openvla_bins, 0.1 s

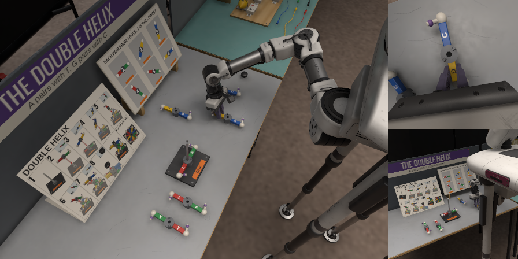R 117 -68 1273, 22 65 73, -50 71 -49, 15. Base. Camera 1803, 0 -56 -83

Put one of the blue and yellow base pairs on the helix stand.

123 126 113 128 132 135 0 128 128 128
